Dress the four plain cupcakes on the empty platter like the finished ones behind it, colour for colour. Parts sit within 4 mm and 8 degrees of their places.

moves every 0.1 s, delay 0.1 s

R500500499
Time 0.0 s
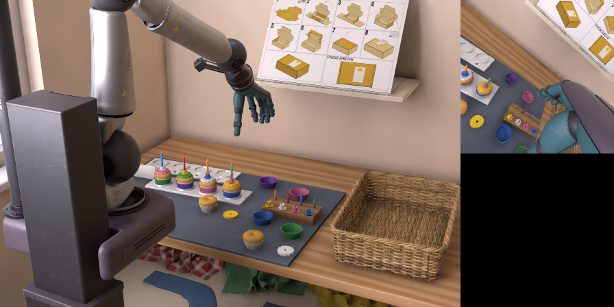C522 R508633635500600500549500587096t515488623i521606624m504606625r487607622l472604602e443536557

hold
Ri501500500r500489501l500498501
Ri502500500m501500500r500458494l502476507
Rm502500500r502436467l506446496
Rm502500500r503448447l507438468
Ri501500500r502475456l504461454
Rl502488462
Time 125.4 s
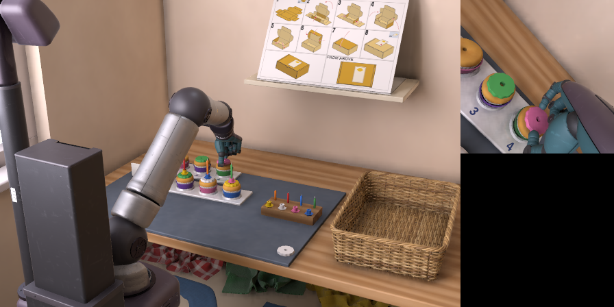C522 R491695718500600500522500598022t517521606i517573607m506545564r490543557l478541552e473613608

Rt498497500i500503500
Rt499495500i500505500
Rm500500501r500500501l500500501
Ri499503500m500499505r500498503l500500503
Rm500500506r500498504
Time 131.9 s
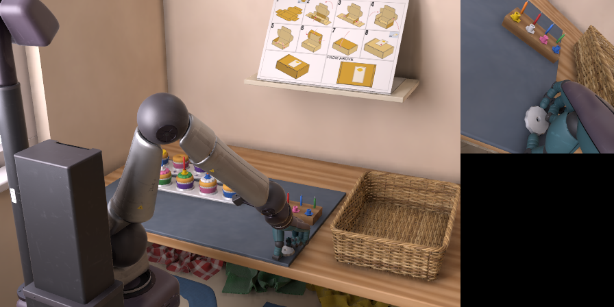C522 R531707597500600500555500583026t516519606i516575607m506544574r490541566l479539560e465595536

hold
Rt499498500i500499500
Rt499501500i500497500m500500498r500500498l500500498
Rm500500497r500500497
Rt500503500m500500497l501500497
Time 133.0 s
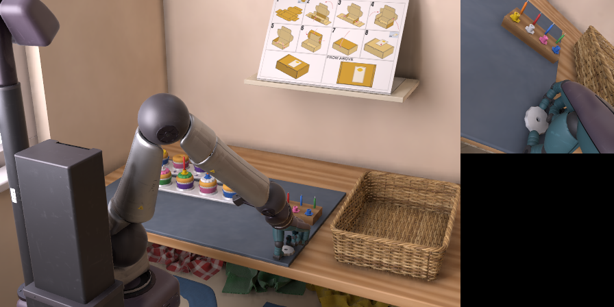C522 R531707597500600500555499583022t517521606i517573607m506544568r490540560l479540555e466596536

R498489500
R497476504m500501498r499501499l500501499
R493462511
R486455522t500505499r499501499e456481534
R479454534500499500500e453483539
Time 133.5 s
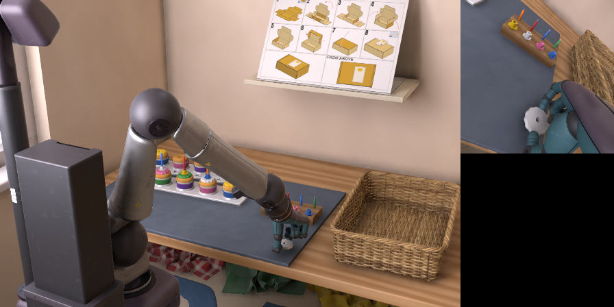C522 R530701599500600500555500583023t517521607i517572607m506545564r490541558l479540553e460593539

R473460545
R469467551
R467474555
R466479557
R466483558
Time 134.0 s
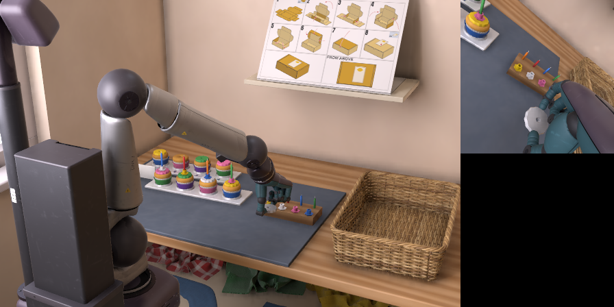C522 R520685617500600500554500584022t517521607i517572607m506545564r490542558l478541553e443587554

R465485559
R465488559
R465489559
R465491560501499500500
R465492560
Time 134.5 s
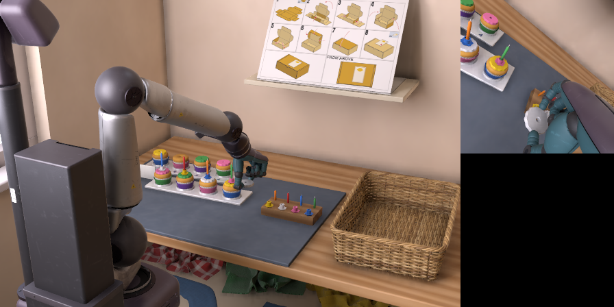C522 R506678642500600500554500584022t517521607i517572607m506545564r490542558l478541553e443587557

R464493560
R464494560
R464495560
R464495560
R464496560
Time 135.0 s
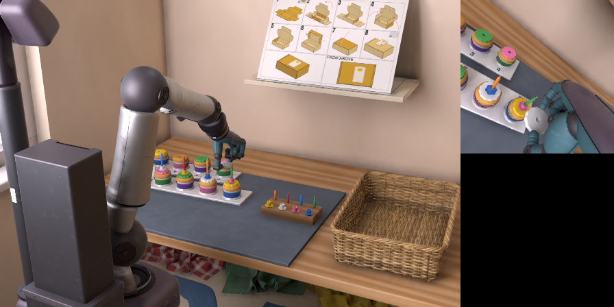C522 R490676671500600500553500585022t517521607i517572607m506545564r490542558l478541553e456590569

R464498559e520515546
R464499559
R464500559500499500500
R464502559
R464504559
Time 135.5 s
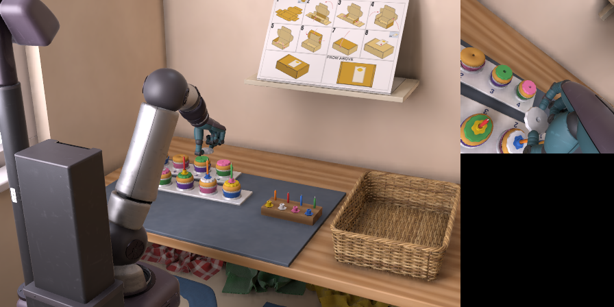C522 R476675697500600500553500585022t517521607i517572607m506545564r490542558l478541553e463598590

R464507559
R464509558
R466512556
R468516553
R473518545e487536544
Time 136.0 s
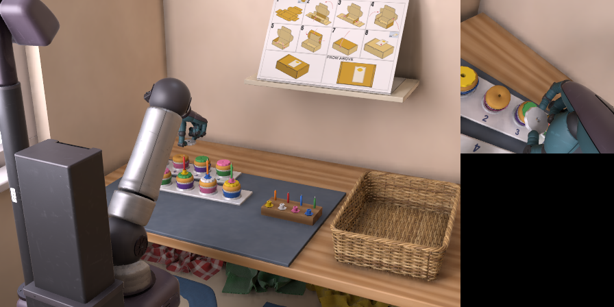C522 R462679723500600499553501585022t517521607i517572607m506545564r490542558l478541553e460611614

R480517533
R488512520
hold
R498501502
R500499499501499500500
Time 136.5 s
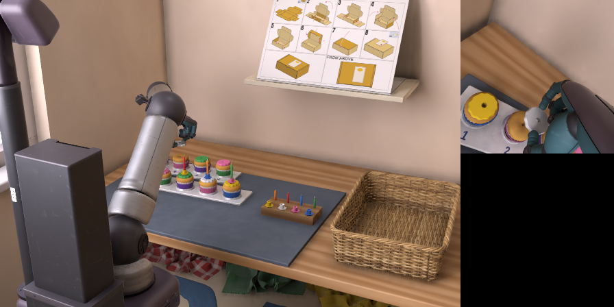C522 R455685735500600499553501585022t517521607i517572607m506545564r490542558l478541553e457619623

hold
hold
R500505499
R501511499
R501518499
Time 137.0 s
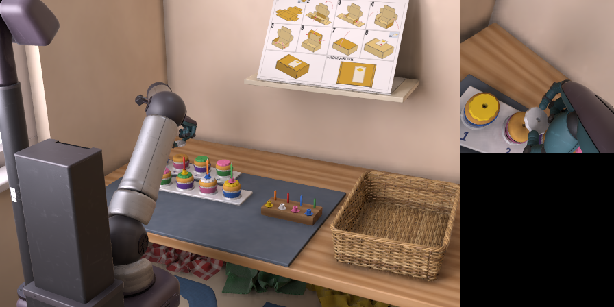C522 R455686735500600500552500585022t517521607i517572607m506545564r490542558l478541553e457619623

R501520499
R501519499
R500516499
R500510498
R500506498t500503499i500497500
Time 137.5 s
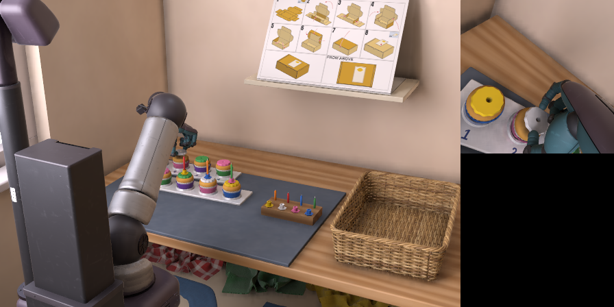C522 R455694735500600500552500585022t517521607i517572607m506545564r490542558l478541553e457621624

Rt500501500i500499500
R501501499t500499500i500501500
Rt500496500i500503499
Rt498495501i500505500
Rt499495500i499505500m500499504r500498503l500500502
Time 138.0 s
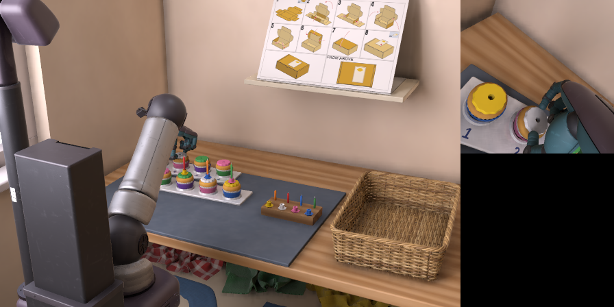C522 R455695735500600500552500585025t517519607i517574607m506545564r490542558l478541553e457621625

Rm500500506r501497504
Rt500499500m500500506r500499506l501499505
Rm500500506l501499504
Rr500501503l501499504
Rr500500502l500500502
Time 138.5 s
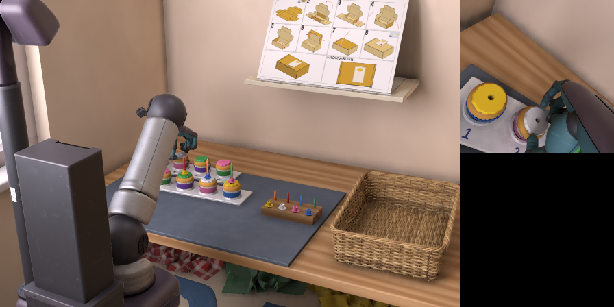C522 R455695735500600500552500585030t516516607i516578607m506544572r490540564l479540558e457621625

Rm500500501r500500502l500500501
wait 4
R501498498
R501498497
hold
hold
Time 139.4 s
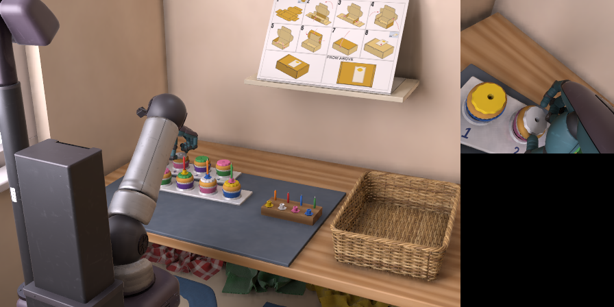C522 R455695735500600500552500585030t516516607i516578607m506544574r490540566l478540559e458621624

hold
R500491499500502500500
R501480499500503500500
R503463496500504500500
R507450491500504500500t501504499i501494500e501487488
R516444482500505500500t501507500i501496500e505480479
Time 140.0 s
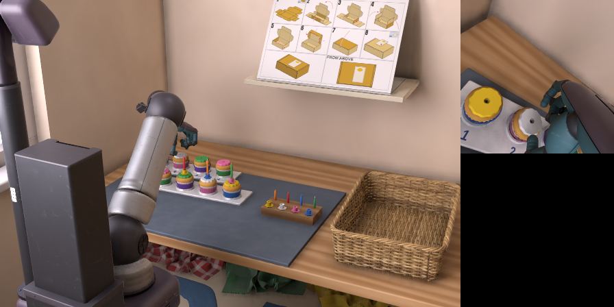C522 R456690735500600500554500584030t516516607i516578607m506544574r490540566l478540559e457619623

R525445472500506500500t500503500m500500499r500500499l500500499e509475471
R535456462500506500500t500503499i500496500m500500501r500500501l500499501
R540467454500506500500t500502499i500495500r500500501
R545481450500506500500r500500501
R548490448500507500500t501502500i501496500
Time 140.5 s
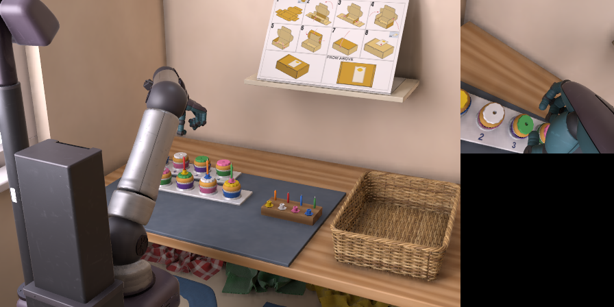C522 R468668721500600500562500579020t516522606i517570607m506544574r490540567l478539560e461606606

R549499447500508500500t500503500r500500499
R549504446500508500500t500503500e508480457
R548509446500507500500t500501500
R547512447499507501500t500501499i500497499m500500499r500500499l501501499
R547515448499508500500t501501500i499500500r500500501l501500500
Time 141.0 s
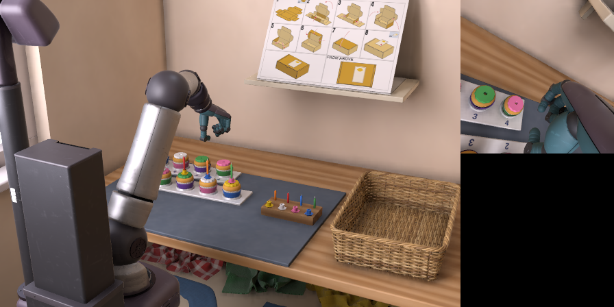C522 R488669698500600501570499572015t517525606i518567607m506544575r490540566l478539560e463597588

R547517448500508500500i500498500r500500499l501500499
R547519448500508500500i500501501r500500501l500500501
R546520448500507500500m500500501l500501500
R546521449500507500500l500501500
R546522449500507500500l500500499
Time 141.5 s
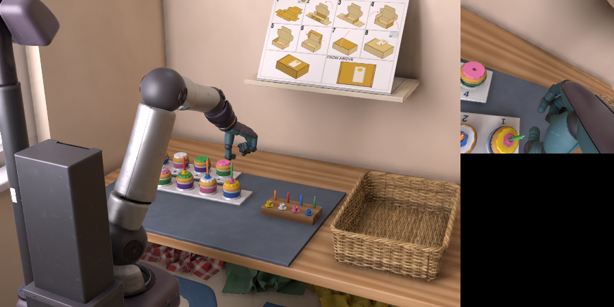C522 R505676678500600501577500564014t518526606i518566608m506544574r490540566l479539560e461593578

R546523450500506500500l500499500e506499483
R545525450500506500500e509500485
R543525452500506500500
R540524455500505500500
R532520463500505500500
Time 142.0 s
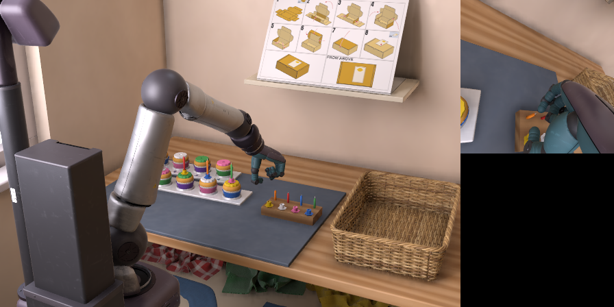C522 R526687655500600501583500556014t518526606i518567608m506544575r490540567l478539560e464593570

R523515473500504500500
R512508485
hold
hold
R500499499
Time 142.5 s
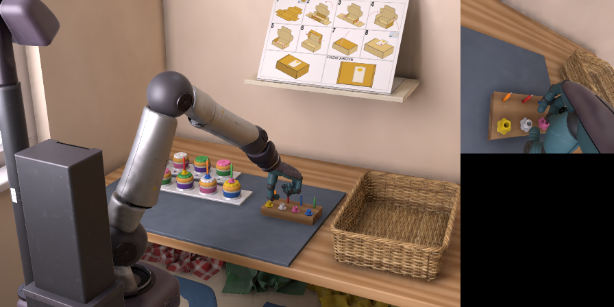C522 R533692646500600501585500553014t518526606i518567608m506544575r490540567l478539560e466593569

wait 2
R499504499
R499508499
R499513500
R499515500
R499514499
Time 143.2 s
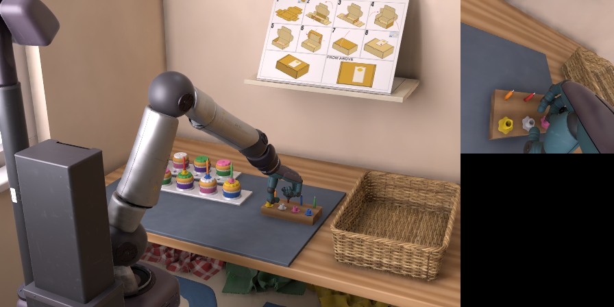C522 R533696646500600501585500553014t518526606i518567608m506544575r490540567l478539560e467594571

R499512499t500505500i500495500
R500508499
R500505499i501495500
Rt500502500i501495500
Rt500502500i501495500
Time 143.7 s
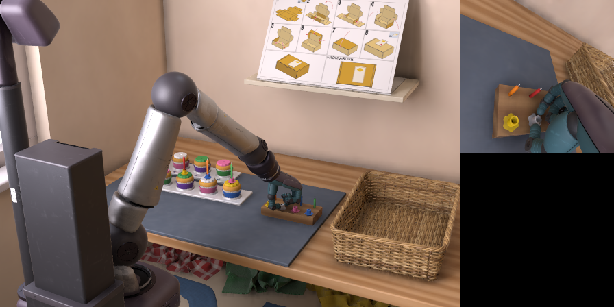C522 R533700646500600501585500553006t518531606i518561608m506544575r490540567l478539560e468594573

Ri500496500
Rt500503500i500495500
Rt500502500i500499500
Rt500501499i500498499m500500499r500500498l500501499
Rm500500497r500500497l501501498
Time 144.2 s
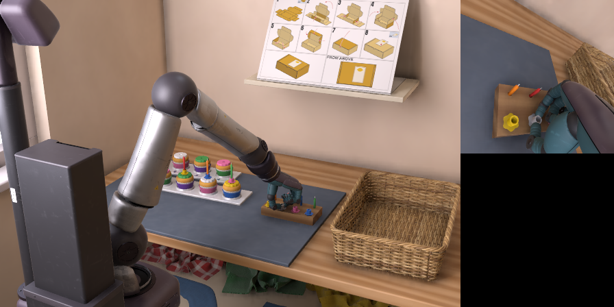C522 R533700646500600501585500553002t518533607i518557608m507544574r490540566l478539559e468594573

Rt500502499i500496498l501500497
Rm500500497r500500497l501500497
Rm500500497
hold
Rm500500498r500501498l500501499
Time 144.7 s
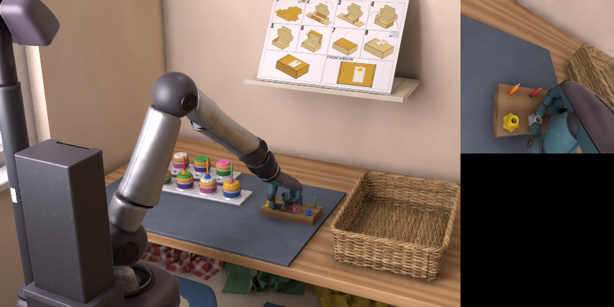C522 R533700646500600501585500553002t518533606i518557608m507544569r490540562l479540556e468594573

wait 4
R499500500
hold
hold
hold
R499492499
R499484499
R499475500500499500500
R497470503500498500500
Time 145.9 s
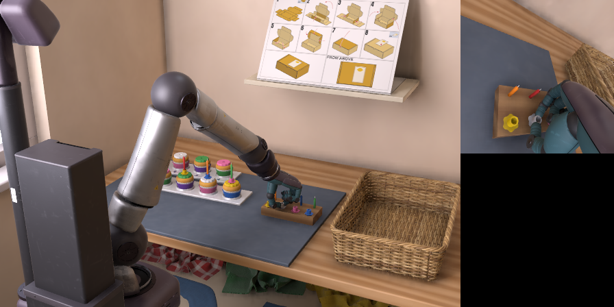C522 R533697646500600501585500553002t518534607i518557608m507544569r490541561l479540555e466594571

R490468516500497500500
R481468529500496500500
R473473543500496500500e498501509
R468480551500495500500e502504516
R465488556500495500500e505506523
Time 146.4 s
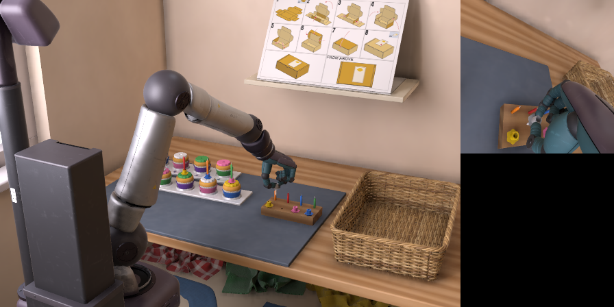C522 R527685657500600500582500557002t518534607i518557608m507544569r490541561l479540555e465593572

R464491558501495499500e506508528
R463494558501495499500
R463495558501495499500
R463497557501494500500
R463498558501494500500
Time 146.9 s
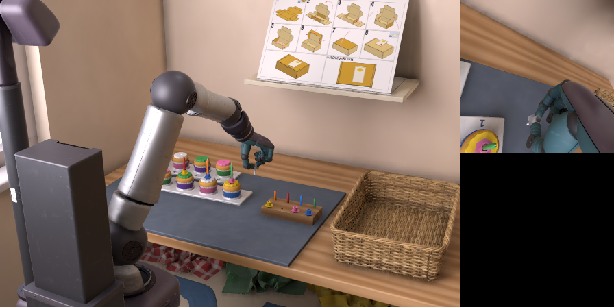C522 R512682682501600501578499563002t518534607i518557608m507544569r490541561l479540555e467597585

R463499557501495500500
R464500557501495500500
R465502555501495500500e501524542
R468503552501496500500e500525540
R474504541501496500500e499522533
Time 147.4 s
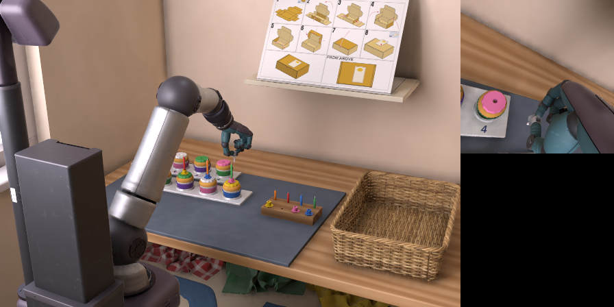C522 R498682707500600501573499569002t518534607i518557608m507544569r490541561l479540555e468606602

R481503529501497500500e498516524
R490502515e499509513
R495500506
R499500501
hold
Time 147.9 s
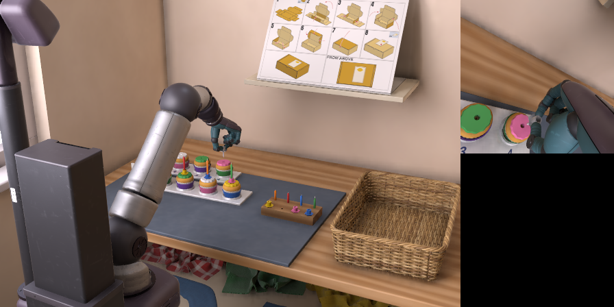C522 R492683717500600502571498571002t518534607i518557608m507544569r490541561l479540555e468610608

hold
R501503499
R501506498
R501509498
R500509498
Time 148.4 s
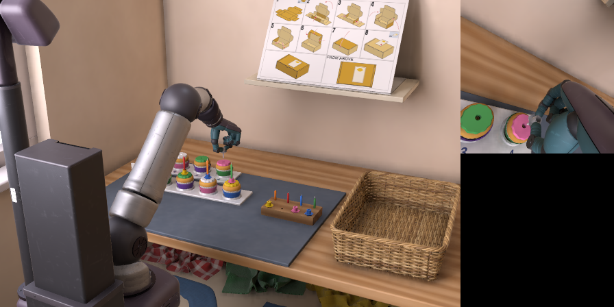C522 R492685717500600502570498571002t518534607i518557608m507544569r490541561l479540555e468610609

R500509499
R500509499
R500510499
R500511499
R500511499
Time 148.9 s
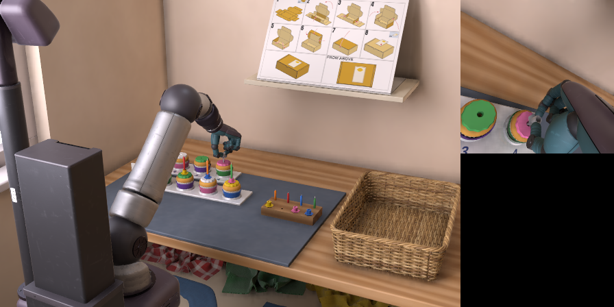C522 R492689717500600502570498571002t518534607i518557608m507544569r490541561l479540555e468611610

R501510499
R501507499
R501504499
hold
hold
